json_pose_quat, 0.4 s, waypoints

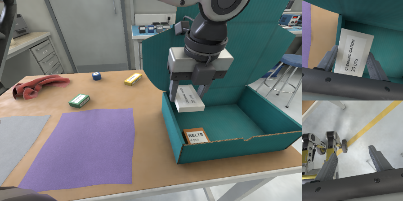R 260 -338 169, 0 1 -100, 14 -99 -1, 69. L 399 60 125, 17 10 -98, 48 -88 0, 61. Base. Head 24 39. Camera 118 35 323, 71 32 -63, 41 -91 0
{"right": {"position": [0.260, -0.338, 0.169], "rotation": [0.004, -0.998, -0.069, 0.000], "gripper": 0.069}, "left": {"position": [0.399, 0.060, 0.125], "rotation": [0.026, -0.964, -0.247, -0.095], "gripper": 0.061}, "base": [0.000, 0.000, 0.000], "head": [0.419, 0.679]}

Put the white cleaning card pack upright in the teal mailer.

{"right": {"position": [0.259, -0.339, 0.169], "rotation": [0.004, -0.998, -0.069, 0.001]}, "left": {"position": [0.409, 0.045, 0.123], "rotation": [0.027, -0.958, -0.268, -0.095], "gripper": 0.058}, "head": [0.416, 0.679]}
